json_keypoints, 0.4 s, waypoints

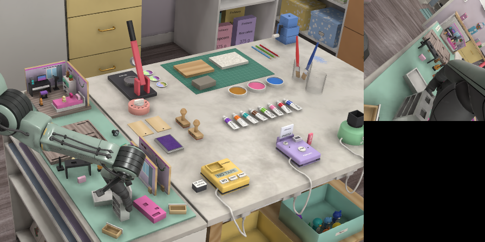R 574 -203 837, 25 7 -97, -23 97 1, 45, tips 20 12 149, 19 100 150, 8 53 90, -13 48 80. Camera 251 -1519 1951, 30 79 -53, 95 -32 5
{"arm": {"points": [544.2, -211.8, 952.4, 581.8, -234.9, 836.2, 566.6, -171.5, 837.0], "thumb": [19.8, 12.0, 148.8], "index": [19.1, 100.0, 150.0], "middle": [7.7, 52.6, 89.6], "ring": [-13.3, 48.2, 79.7]}}

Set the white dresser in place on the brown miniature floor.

{"arm": {"points": [544.2, -211.7, 952.6, 580.6, -230.0, 836.4, 567.8, -176.3, 837.0], "thumb": [19.0, 19.2, 148.8], "index": [19.1, 92.5, 150.1], "middle": [7.7, 52.5, 89.6], "ring": [-13.1, 47.8, 80.1]}}
